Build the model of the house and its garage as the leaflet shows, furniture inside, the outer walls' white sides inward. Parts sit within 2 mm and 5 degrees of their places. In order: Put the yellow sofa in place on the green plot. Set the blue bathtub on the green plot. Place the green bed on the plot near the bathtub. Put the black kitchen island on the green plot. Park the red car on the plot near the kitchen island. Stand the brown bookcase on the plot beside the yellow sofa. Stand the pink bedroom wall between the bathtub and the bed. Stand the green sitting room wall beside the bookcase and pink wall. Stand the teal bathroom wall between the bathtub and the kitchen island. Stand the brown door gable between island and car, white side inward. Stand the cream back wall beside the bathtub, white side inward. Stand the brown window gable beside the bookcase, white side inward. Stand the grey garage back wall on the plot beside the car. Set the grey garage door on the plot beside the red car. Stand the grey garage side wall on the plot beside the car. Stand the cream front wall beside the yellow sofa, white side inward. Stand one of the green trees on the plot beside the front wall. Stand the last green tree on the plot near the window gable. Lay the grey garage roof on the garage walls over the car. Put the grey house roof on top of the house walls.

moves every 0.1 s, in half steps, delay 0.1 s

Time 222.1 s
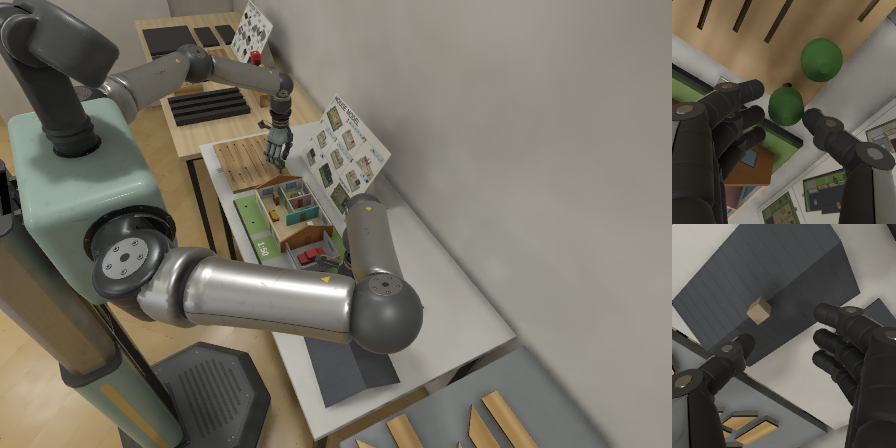C547 R520710382500600500527500596049t500466645i523532646m500533647r477533647e518610314 L460728546497600495555506583031t500525645i523475647m500476646r477477647e404625512

L475424423498484501500t500501501i500499500m500499500r500499500
L474442405498480501500i500499501m500499501e441464516
L471462393500476500500i500499501e451466509
L469480387498474501500e464480506
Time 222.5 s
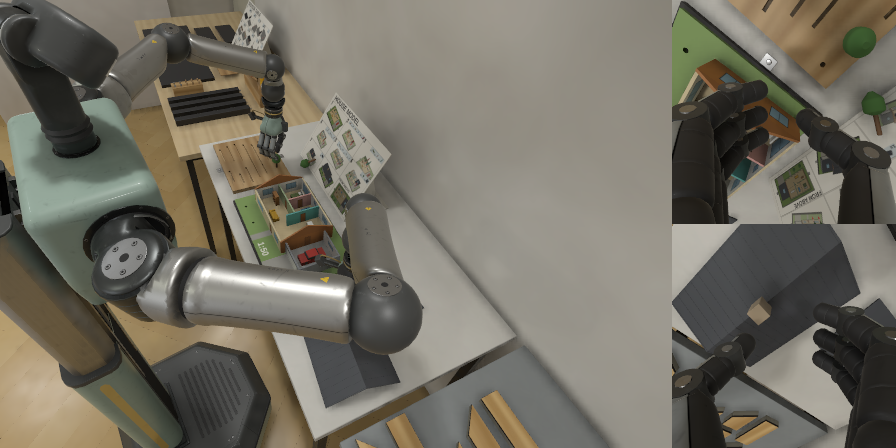C547 R520710382500600500527500596049t500466645i523532646m500533647r477533647e518610314 L456712531498600494545506589025t500521644i523477646m500478646r477479646e390615517

L468492385498474501500
L467504386498476501500
L468516388498476501500
L468528393498476501500
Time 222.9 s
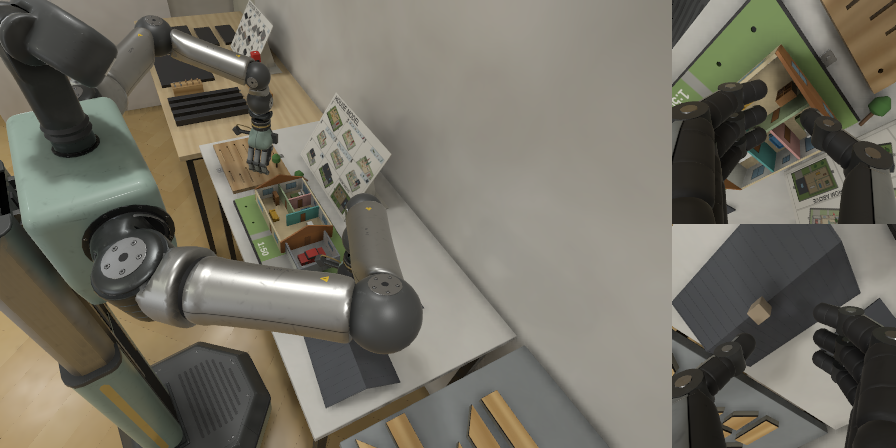C547 R520710382500600500527500596049t500466645i523532646m500533647r477533647e518610315 L449710507499600495527506596028t500523645i523478647m500478647r477478646e381613519

L469540399497476499500
L475556414497480499500e521530496
L480568435500486500500
L488562465500492500500
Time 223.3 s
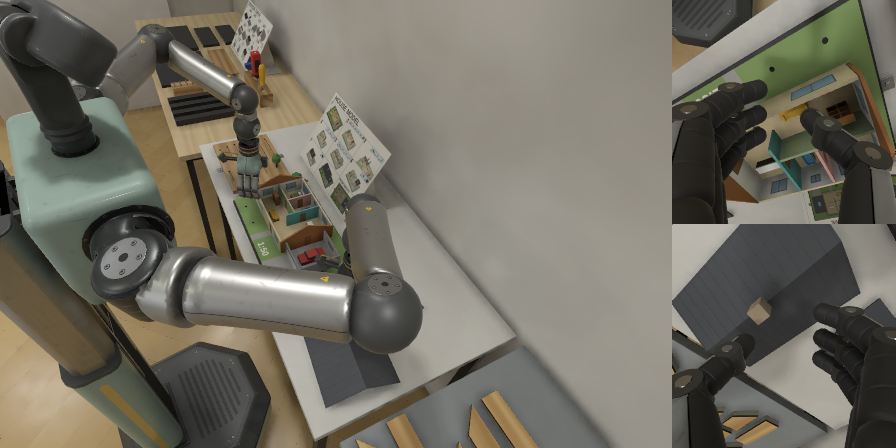C547 R520710382500600500527500596049t500466645i523532646m500533647r477533647e518610315 L443719485500600494510506599028t500523645i523478647m500478647r477478646e383619519

L494548487e506536499
L497526499
L497510499
hold
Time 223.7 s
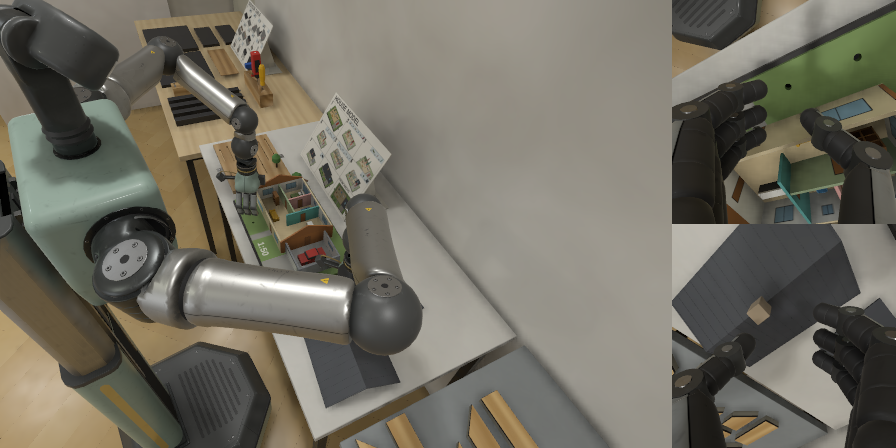C547 R520711382500600500527500596049t500466645i523532646m500533647r477533647e518610314 L442730481500600494507506600028t500523645i523478647m500478647r477478646e386626518

hold
hold
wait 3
L498498501
L498500501
